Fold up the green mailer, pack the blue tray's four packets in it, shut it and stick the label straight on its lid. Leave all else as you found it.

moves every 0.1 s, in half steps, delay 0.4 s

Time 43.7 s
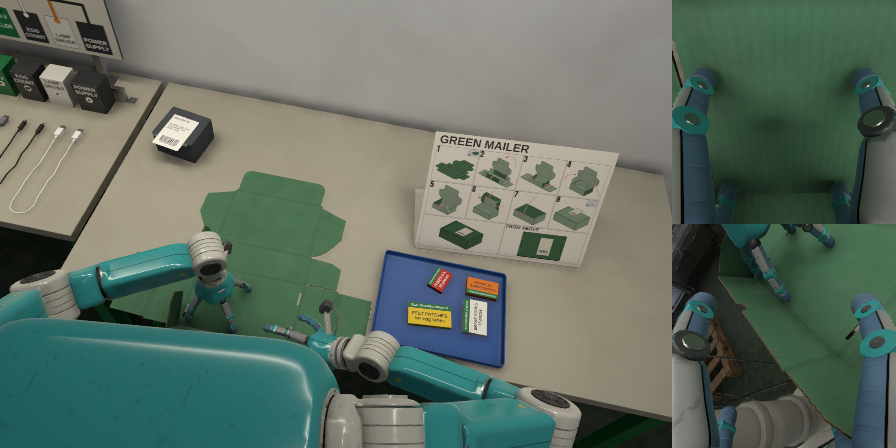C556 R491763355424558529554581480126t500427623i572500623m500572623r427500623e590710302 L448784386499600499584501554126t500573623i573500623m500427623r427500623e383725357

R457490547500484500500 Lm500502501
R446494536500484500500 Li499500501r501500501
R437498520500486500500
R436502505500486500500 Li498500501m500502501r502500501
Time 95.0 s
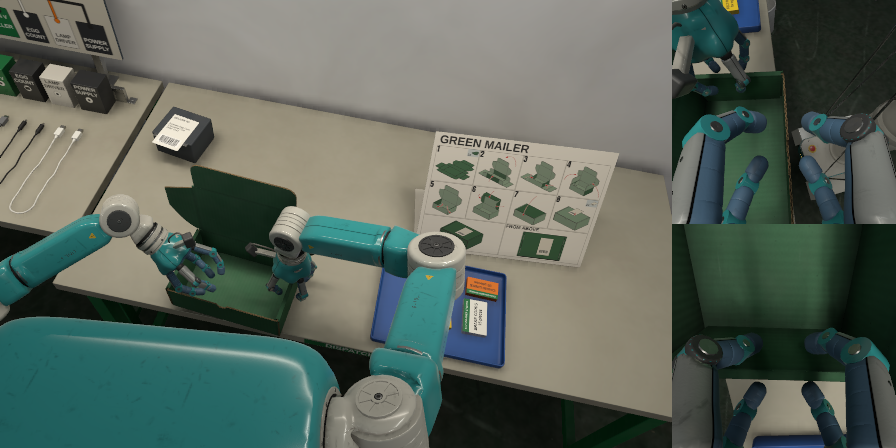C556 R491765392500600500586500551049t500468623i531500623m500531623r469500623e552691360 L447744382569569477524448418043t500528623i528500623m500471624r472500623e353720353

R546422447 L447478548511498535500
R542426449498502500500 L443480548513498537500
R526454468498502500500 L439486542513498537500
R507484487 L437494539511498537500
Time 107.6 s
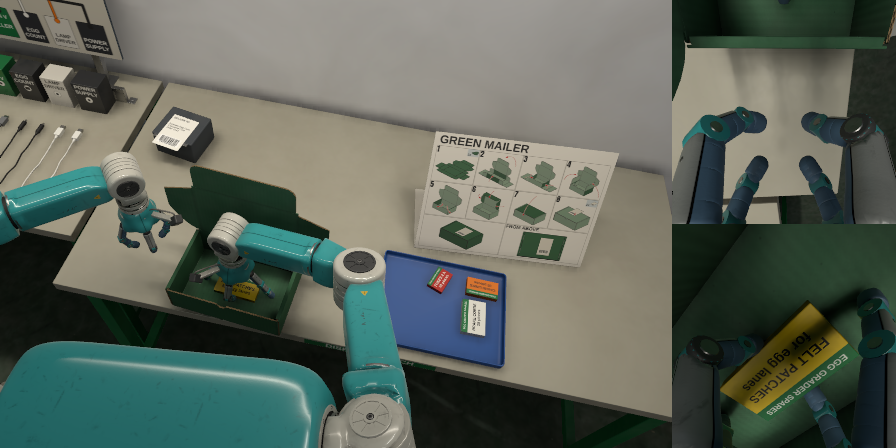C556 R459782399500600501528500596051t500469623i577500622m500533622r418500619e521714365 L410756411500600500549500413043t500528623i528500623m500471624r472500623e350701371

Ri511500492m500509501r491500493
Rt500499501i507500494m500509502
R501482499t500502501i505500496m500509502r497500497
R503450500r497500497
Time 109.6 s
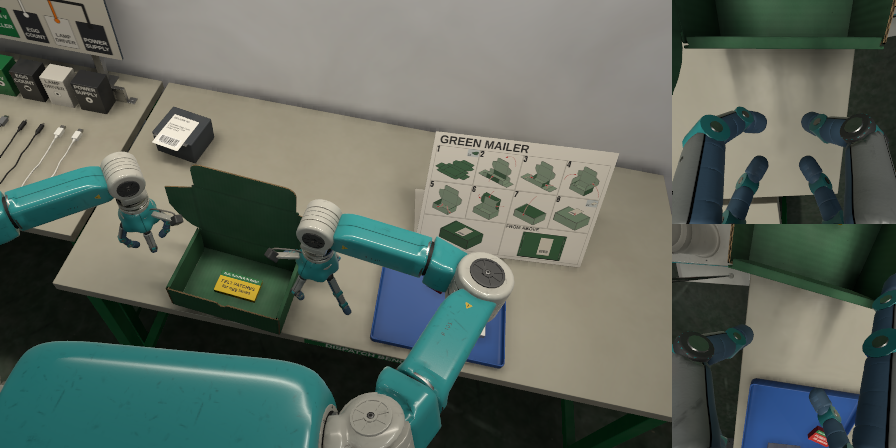C556 R506749382500600501574499568068t500459623i591500613m500541623r408500612e572697352 L410756411500600500549500413043t500528623i528500623m500471624r472500623e350701371

R608518495500532500500
R608520498499532499500
R608520501499532499500
R607522504500532500500
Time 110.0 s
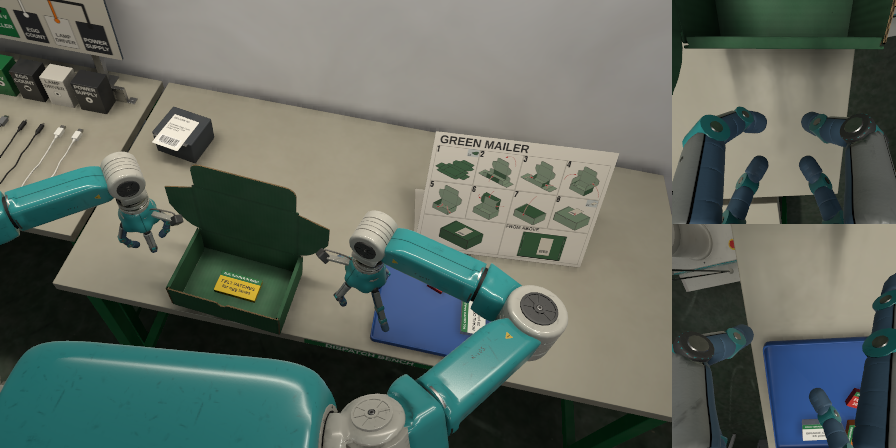C556 R530751378500600500588500547068t500459623i591500613m500541623r408500612e588694335 L410756411500600500549500413043t500528623i528500623m500471624r472500623e350701371

R607524506501532499500
R607526509501530499500
R606526511500530500500
R604526512500530500500
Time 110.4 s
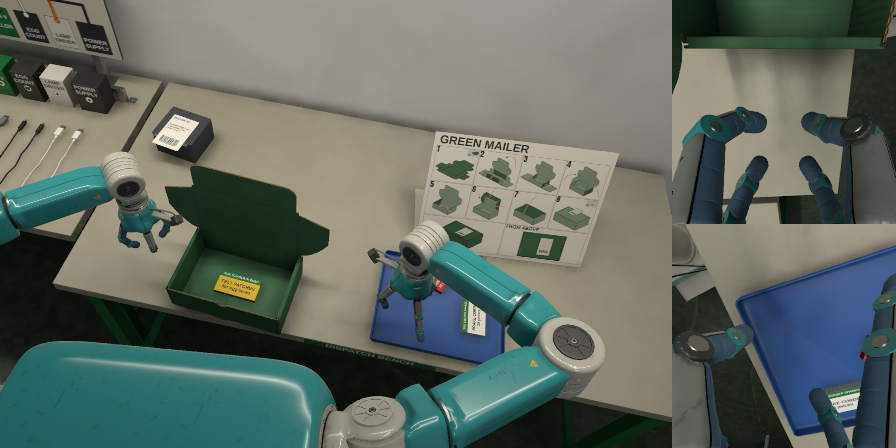C556 R553756378500600500597500524068t500459623i591500613m500541623r408500612e595690320 L410756411500600500549500413043t500528623i528500623m500471624r472500623e350701371

R603526510501528499500
R596524509501526499500
R572518507499520499500
R532506502e498500504
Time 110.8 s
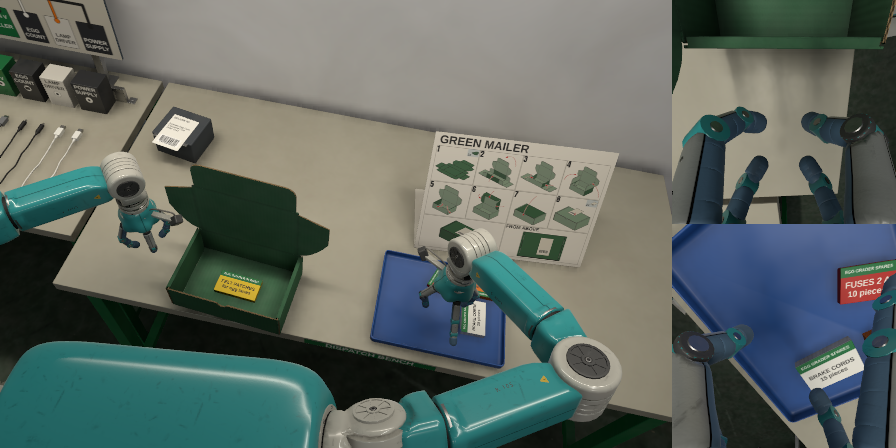C556 R577761379500600500600500501068t500459623i591500613m500541623r408500612e598689313 L410756411500600500549500413043t500528623i528500623m500471624r472500623e350701371

hold
R499496499501500499500
hold
hold
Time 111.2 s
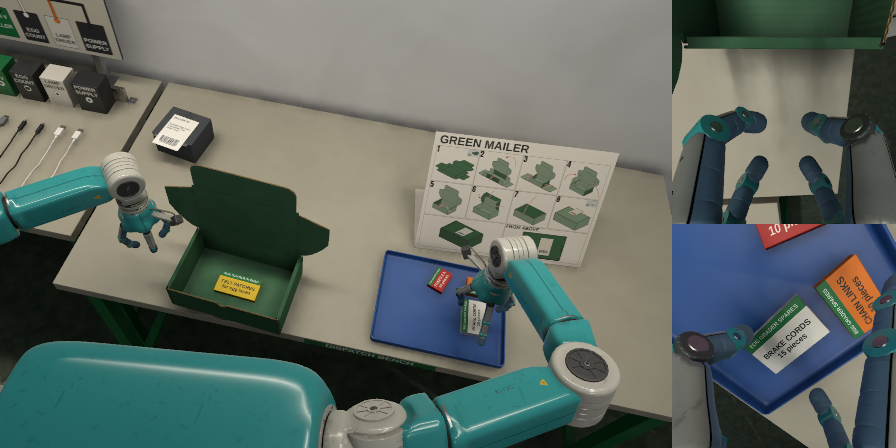C556 R597767381500600500598500482068t500459623i591500613m500541623r408500612e598692312 L410756411500600500549500413043t500528623i528500623m500471624r472500623e350701371

R493526498
R489552497500502500500
R492558497
R497546497
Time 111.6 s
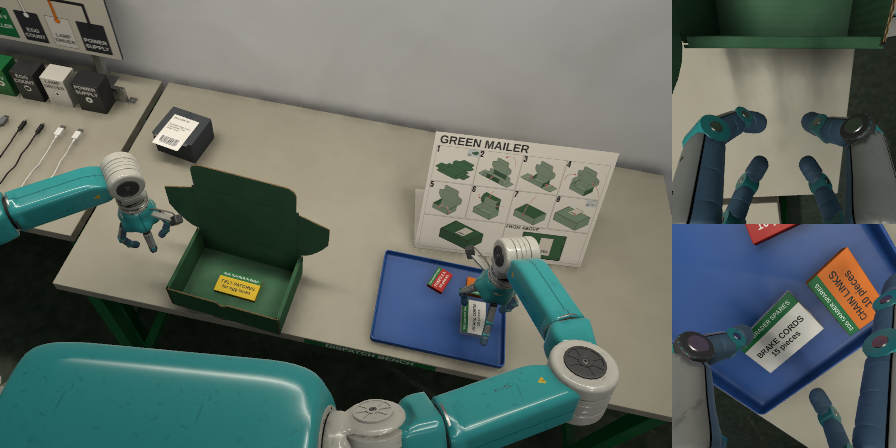C556 R597767382500600500598500481068t500459623i591500613m500541623r408500612e598691313 L410756411500600500549500413043t500528623i528500623m500471624r472500623e350702372

R499536496
R499530499
R499518499
Ri504500497
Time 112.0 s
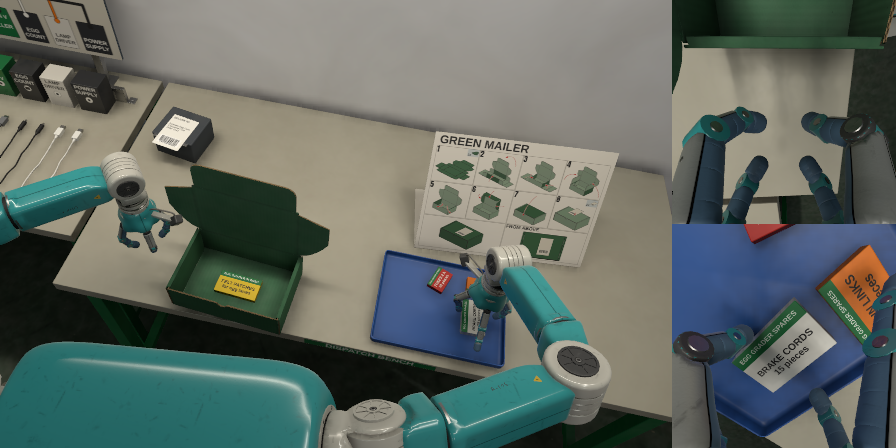C556 R596776381500600500598500480068t500459623i591500613m500541623r408500612e597696314 L410756411500600500549500413043t500528623i528500623m500471624r472500623e350702372

hold
Ri504500496
Rt500499500i504500497m500500501
Rt500504500m500496501
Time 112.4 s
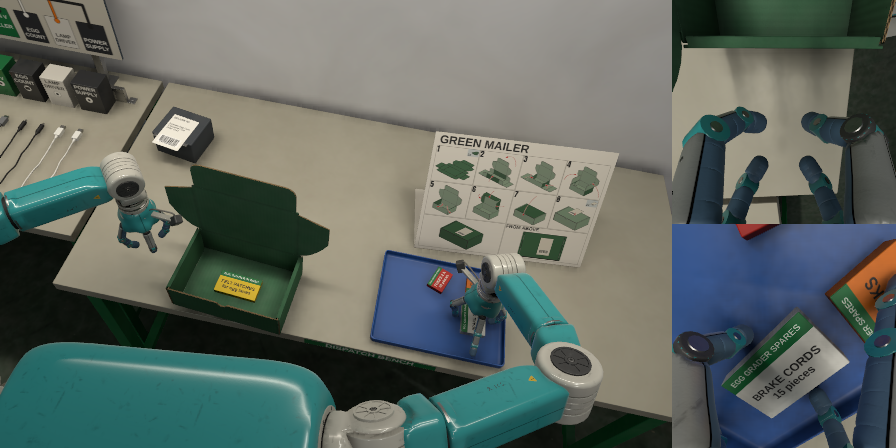C556 R596782382501600501598500480068t500459623i592500612m500541623r408500612e597699315 L409756411500600500549500413043t500528623i528500623m500471624r472500623e350702372

R500502497t500512500i502500498m500488501
R500498497
Rt500512500m500488500
R497498497t500505500m500491500
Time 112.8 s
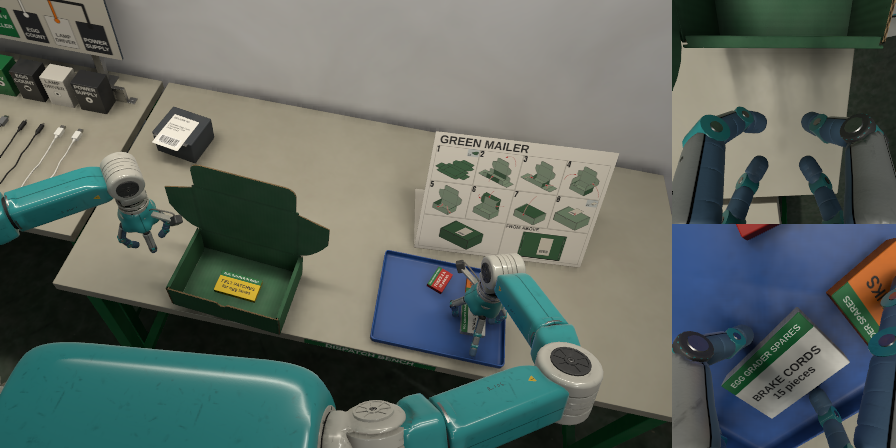C556 R596782382501600501598500480068t500459623i594500610m500541623r408500612e597699315 L409756411500600500549500413043t500528623i528500623m500471624r472500623e350702372

Rt500504498i499500501m500492497
Rt500509496i495500504m500483494r499500499
Rt500514494m500477491r502500501
R499494499i495500504m500480493r504500503
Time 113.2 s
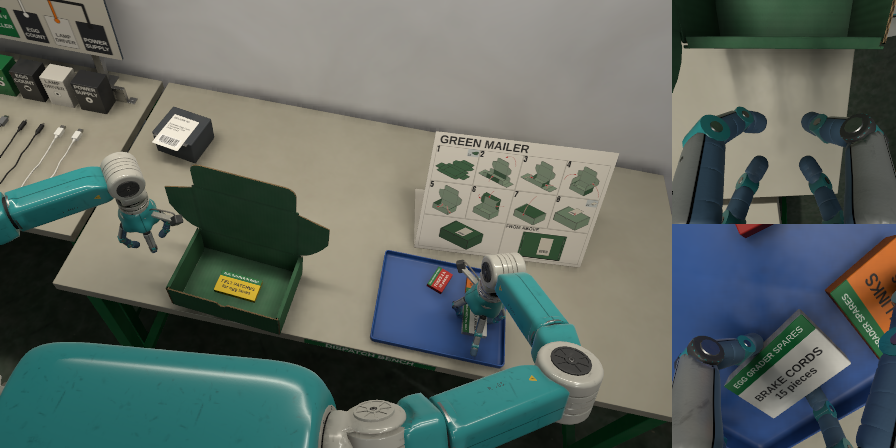C556 R596782381501600500598499480051t500470624i596500608m500535624r408500612e597699315 L410756411500600500549500413043t500528623i528500623m500471624r472500623e350702372

R489472497500496500500t500515494i495500504m500480493r504500503
R473448498500490500500t500515495i495500504
R445442494500482500500i495500504r501500500
R415446492500474500500i494500504
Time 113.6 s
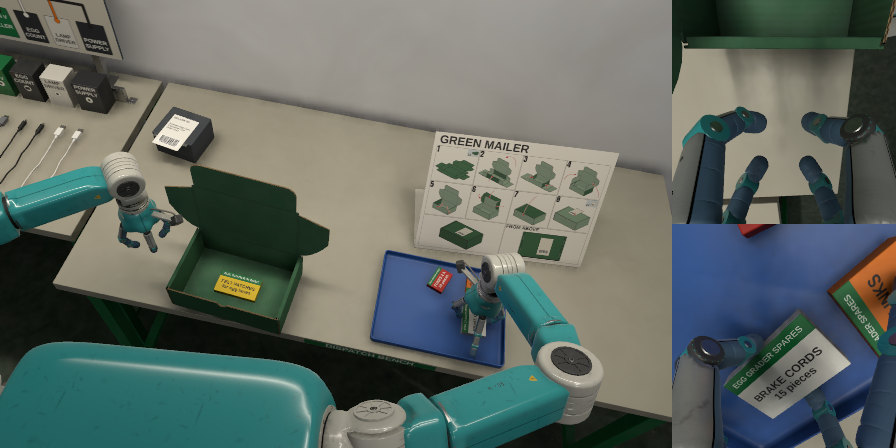C556 R596782381500600500598500480049t500470623i594500611m500532623r411500614e597699315 L410756411500600500549500413043t500528623i528500623m500471624r472500623e350702372

R403454490500470500500
R400456490500468500500i494500504r498500499
R399460488499468501500i494500503
R397464490500468503500i494500503
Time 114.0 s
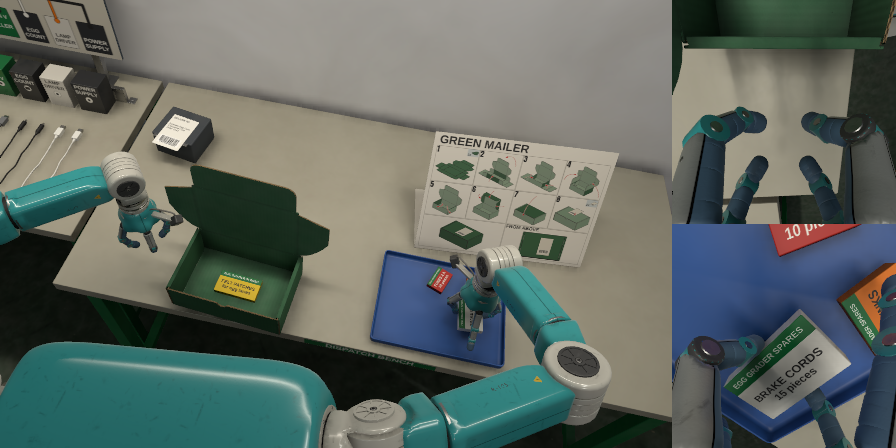C556 R587773380501600500599499490048t500470623i588500615m500532623r416500618e598693314 L410756411500600500549500413043t500528623i528500623m500471624r472500623e350702372

R397468492501468501500
R395468494500468500500i495500502
R394470498499468501500e474510554
R394472501500466500500e467510564
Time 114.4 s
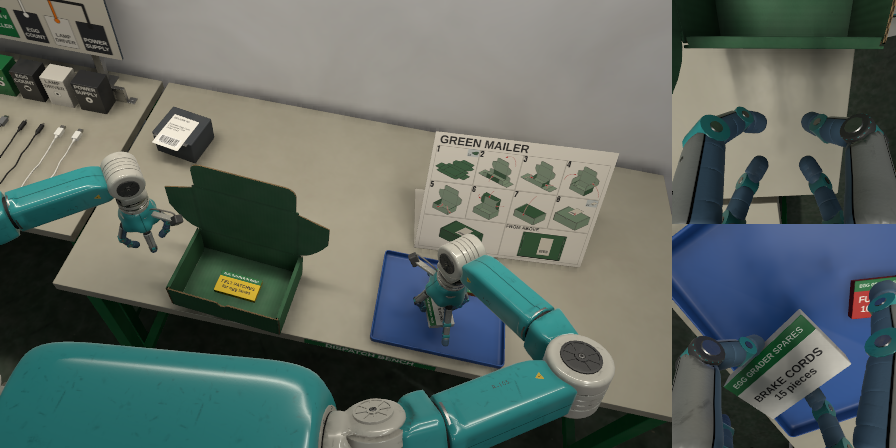C556 R568765379501600500599499511048t500470623i583500619m500532623r417500619e597692316 L410756411500600500549500413043t500528623i528500623m500471624r472500623e350702372

R394476504500466500500
R394480504499466501500
R395480511501466501500
R395486511500466500500
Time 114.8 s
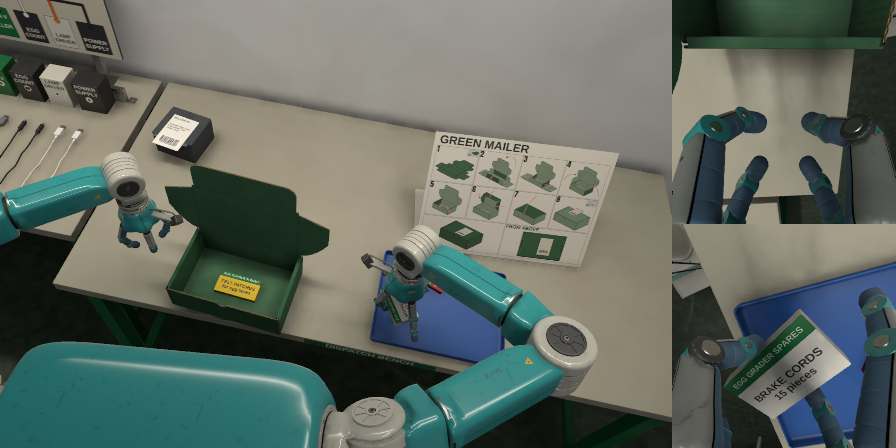C556 R545759378500600500594500534048t500470623i577500621m500532623r415500618e593694325 L410756411500600500549500413043t500528623i528500623m500471624r472500623e350701371

R395488516500472500500
R393492521500482500500
R396498523500492500500
R396504526
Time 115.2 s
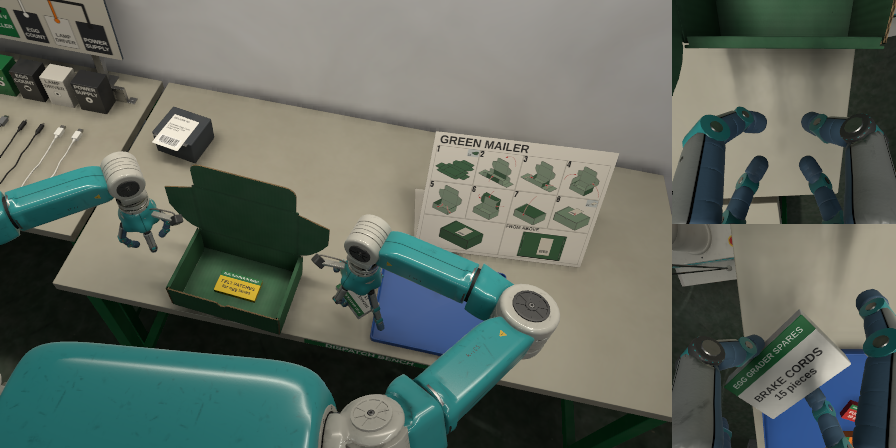C556 R522755380500600500582500557048t500470623i575500622m500532623r415500618e583697341 L410756411500600500549500413043t500528623i528500623m500471624r472500623e350702372

R399510529501500501500
R398516532
R403524531
R404532532
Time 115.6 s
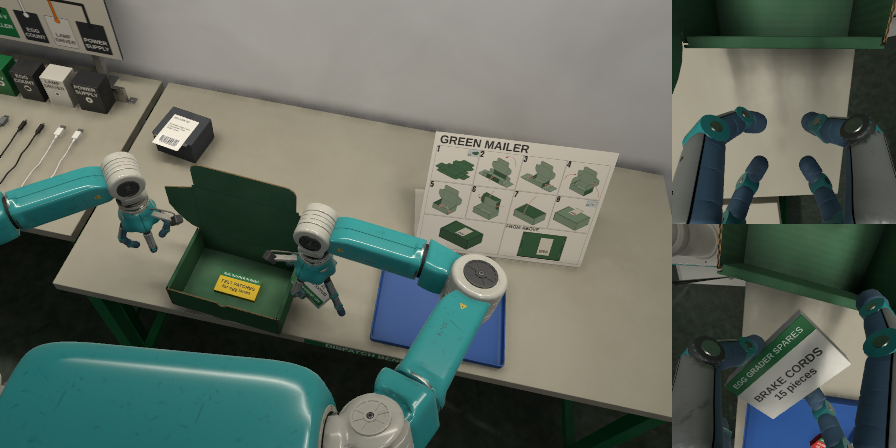C556 R499754385501600500573500569048t500470623i575500622m500532623r415500618e565700356 L410756411500600500549500413043t500528623i528500623m500471624r472500623e350702372

R410542532
R418550530
R443558521
R469564510
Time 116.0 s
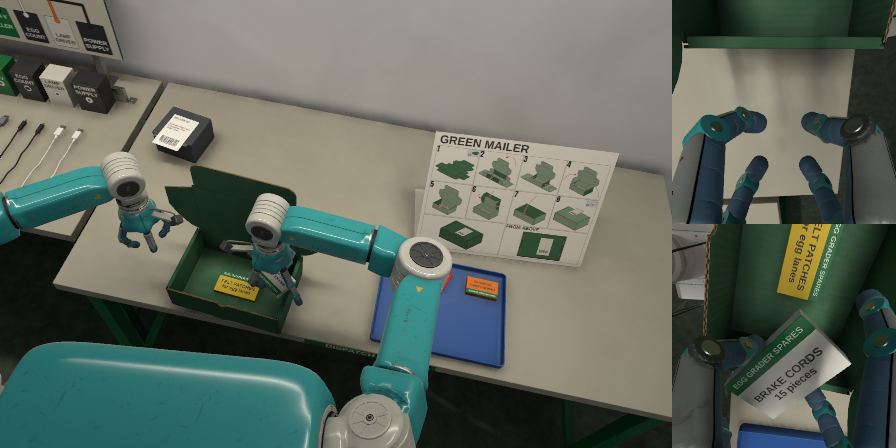C556 R478758392500600500573500569048t500470623i575500622m500532623r415500618e544704365 L410756411500600500549500413043t500528623i528500623m500471624r472500623e350702372

R489560502
R499546499
R501524499
hold
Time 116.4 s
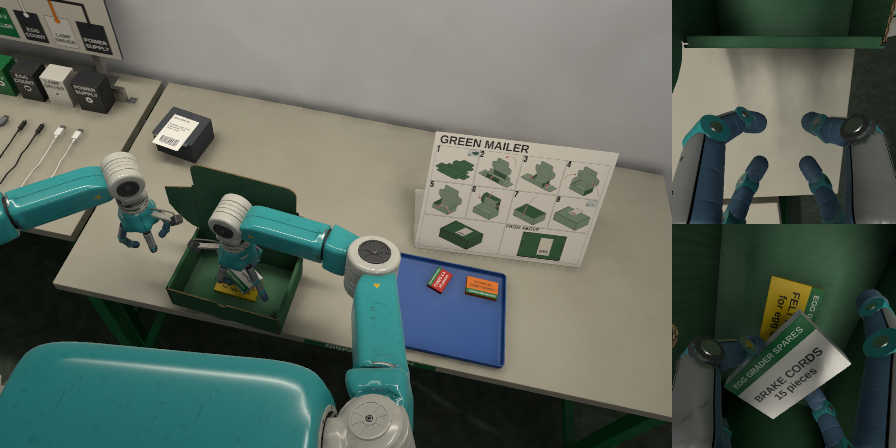C556 R461769399500600500573500569048t500470623i575500622m500532623r415500618e525709367 L410756411500600500549500413043t500528623i528500623m500471624r472500623e350702372

hold
Rt500511496m500485496
Rt500504499m500495499
Rt500499500m500501500
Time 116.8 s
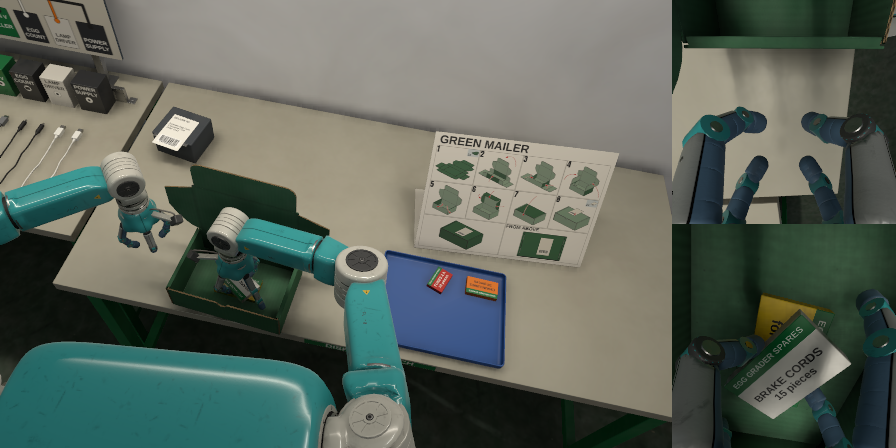C556 R459779399500600500573500569048t500470623i575500622m500532623r415500618e522714366 L410756411500600500549500413043t500528623i528500623m500471624r472500623e350702372

Rt500498500m500502500
Rt500497500m500503500
Rt500496500m500503500
Rt500491500i509500495m500507500r494500496
Rt500493500i514500492m500504500r495500497
Rm500503500r491500493
Ri513500491
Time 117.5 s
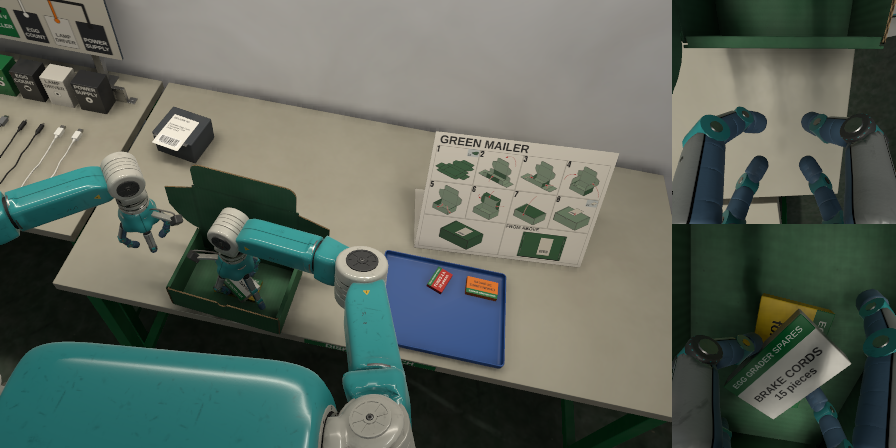C556 R459779399500600500573500569055t500467623i575500622m500536623r415500618e522714366 L410756411500600500549500413043t500528623i528500623m500471624r472500623e350702372

R500492497i509500493
R499466499i507500495r496500496
R504438496500502500500i503500498
R526426481500510500500i502500499
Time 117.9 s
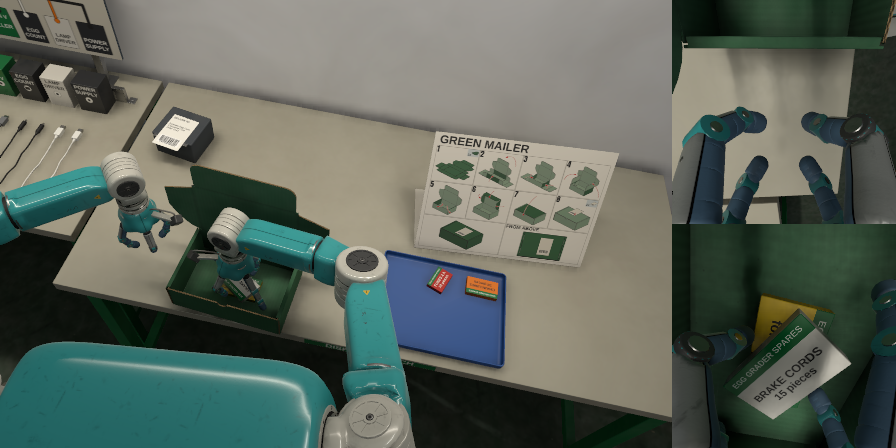C556 R459779399500600500573500569066t500460623i588500615m500540623r409500613e522714366 L410756411500600500549500413043t500528623i528500623m500471624r472500623e350702372

R551430463500520500500
R571444453499528499500
R581456446499532499500
R587466443499532499500e594498475
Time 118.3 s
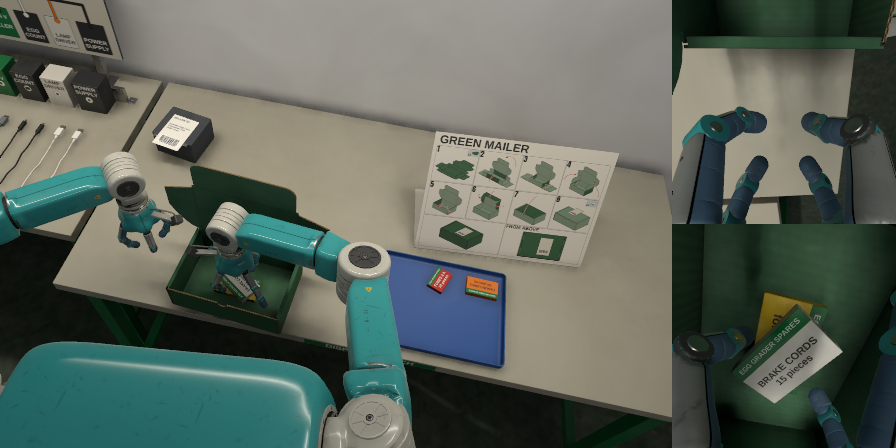C556 R460771399500600500574500568067t500460623i596500609m500540623r405500609e527709367 L410756411500600500549500413043t500528623i528500623m500471624r472500623e350702372

R590472446500532500500
R594482451500534500500
R598488455499534499500
R600494464499534499500
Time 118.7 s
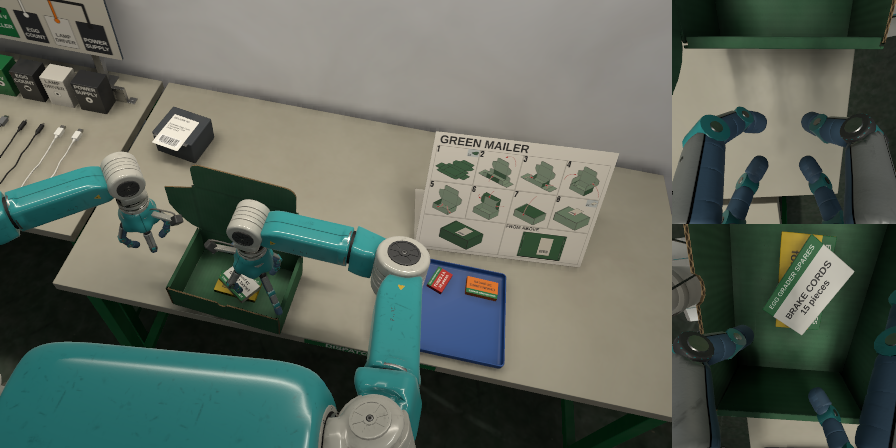C556 R476760388500600501586500551067t500460623i596500608m500540623r404500608e546705364 L410756411500600500549500413043t500528623i528500623m500471624r472500623e350702371

R604498474500534500500
R607502485500534500500
R605506495499532499500
R605510506497532500500
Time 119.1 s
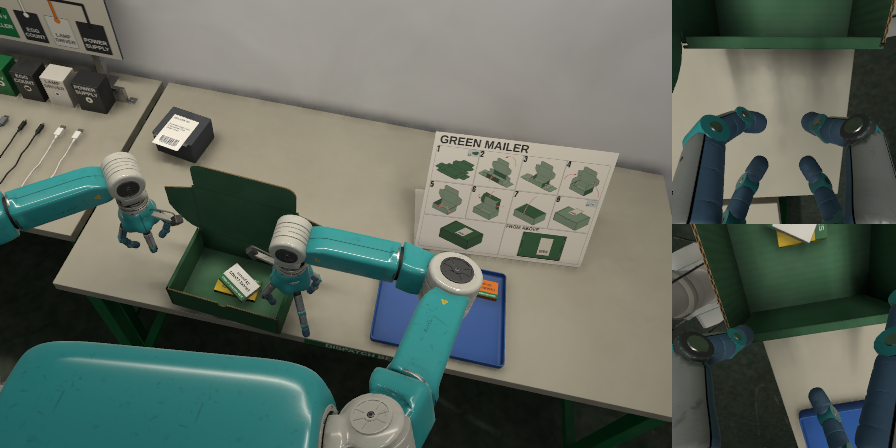C556 R494757379500600501595500531067t500460623i596500608m500540623r404500608e562705357 L410756411500600500549500413043t500528623i528500623m500471624r472500623e350701371

R604512518500532500500
R602514527500532500500
R599514536500532500500
R595512543500530500500
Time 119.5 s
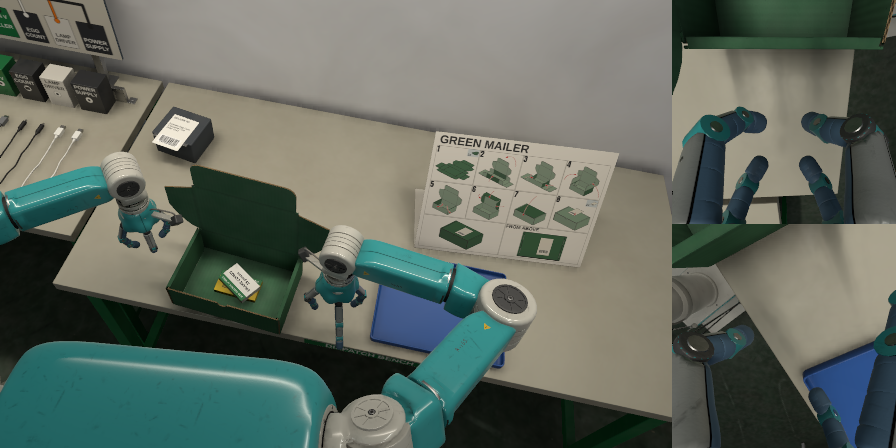C556 R516758376500600500600500506067t500460623i596500608m500540623r404500608e580702342 L410756411500600500549500413043t500528623i528500623m500471624r472500623e350701371

R593512547501528499500
R592512551501528499500
R590512555500528500500
R587512558500528500500
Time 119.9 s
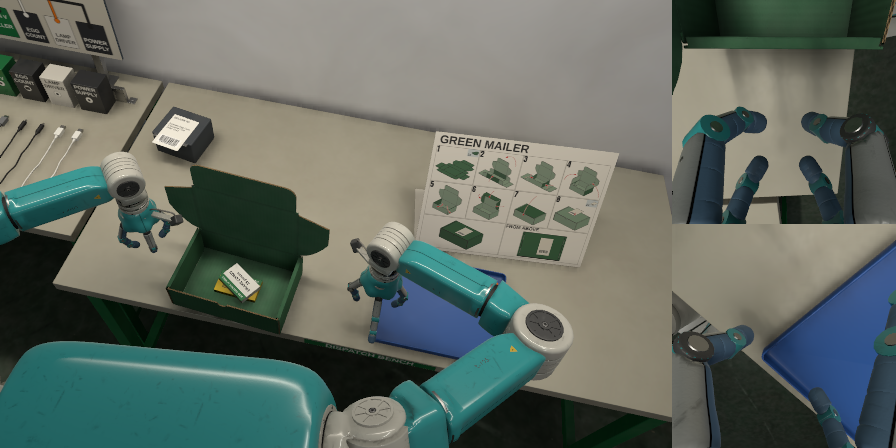C556 R539761381500600500598500481067t500460623i596500608m500540623r404500608e590699331 L410756411500600500549500413043t500528623i528500623m500471624r472500623e350701371

R586512559500526497500
R580510556500524497500
R571508549501522499500
R543504528501514499500
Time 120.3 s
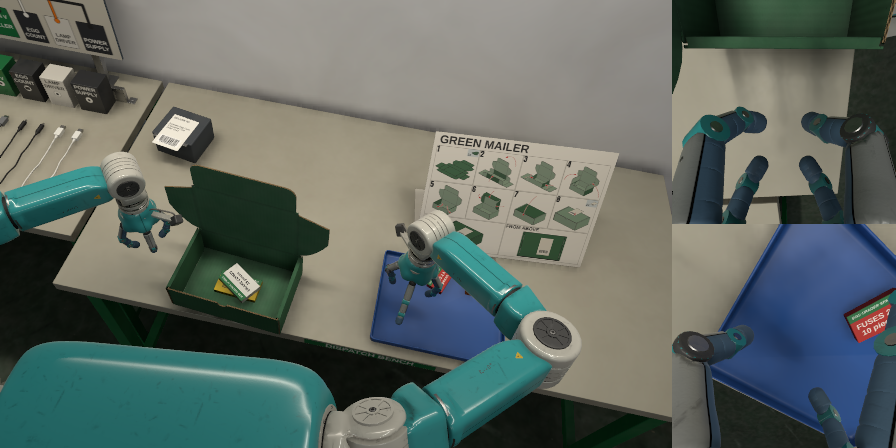C556 R559764392500600500592500461067t500460623i596500608m500540623r404500608e591699328 L410756411500600500549500413043t500528623i528500623m500471624r472500623e350701371

R514500509
hold
hold
R503526500t500504500m500496500
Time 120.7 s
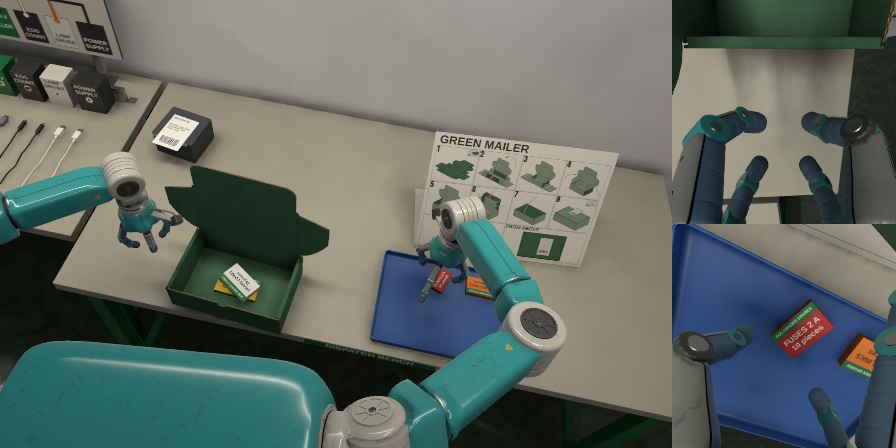C556 R576767404500600499583500445067t500460623i596500608m500540623r404500608e587701334 L410756411500600500549500413043t500528623i528500623m500471624r472500623e350701371

R506552500t500505500m500495500
R504556499t500505500
R503544500t500504499m500494499r500500501
R500538497t500501500m500498500
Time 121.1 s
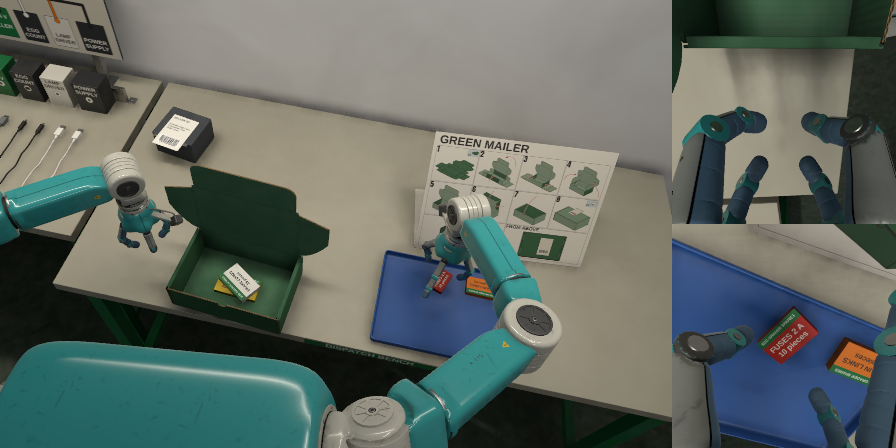C556 R578767406501600500582499443067t500460623i596500608m500540623r404500608e586702335 L410756411500600500549500413043t500528623i528500623m500471624r472500623e350701371

R500532497
R499516499
R500506497m500501501
hold
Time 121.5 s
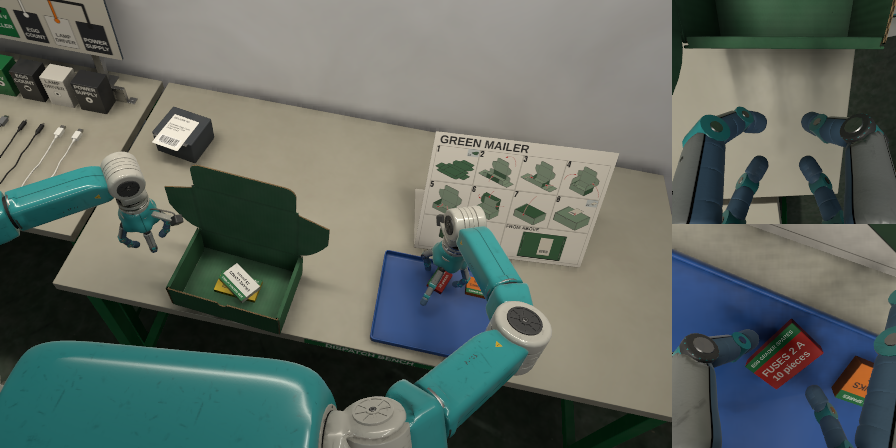C556 R579778406501600500582499443057t500465623i596500608m500535623r404500608e584707336 L410756411500600500549500413043t500528623i528500623m500471624r472500623e350701371

Rr499500499
Rt500503501m500497501
R502502496t500511501m500489501
R502498496
Rt500513500m500487500
Rt500507499m500490499
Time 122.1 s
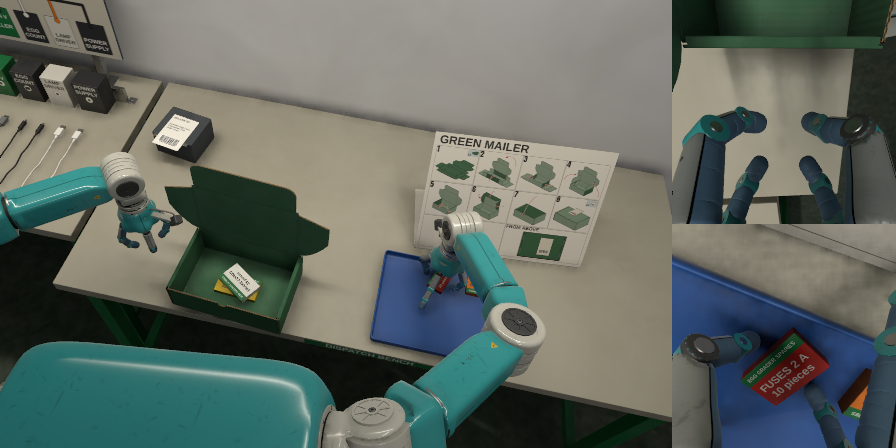C556 R579782406501600500582500443055t500466623i596500608m500534623r404500609e583709337 L409756411500600500549500413043t500528623i528500623m500471624r472500623e350701371

R500500497t500506497i499500501m500491496r502500502
Rt500510494i496500503m500484492r505500504
Rt500514493i494500505m500479490
R499494496m500480491r505500504
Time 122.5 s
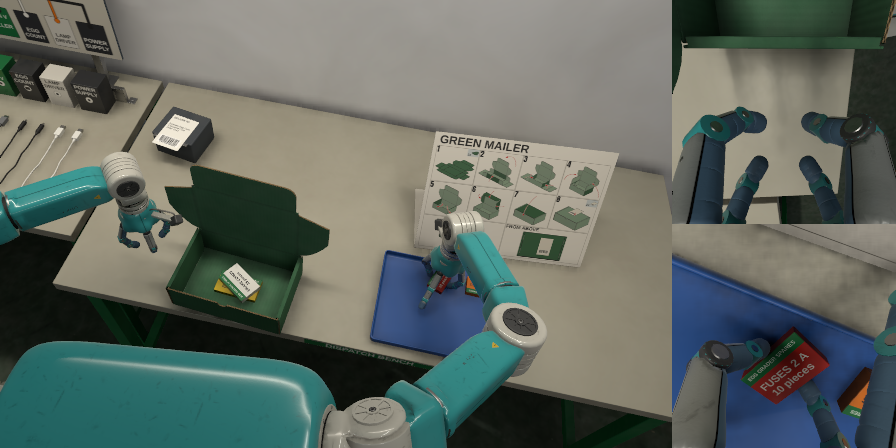C556 R579781406501600500582500443036t500476624i596500608m500526624r403500608e584709336 L410756411500600500549500413043t500528623i528500623m500471624r472500623e350701371

R492472491500498500500t500514494i495500504r505500504
R479450484500492500500i495500504r505500504
R452444466501482501500i494500504r506500504
R428450450501476501500i494500504r506500504
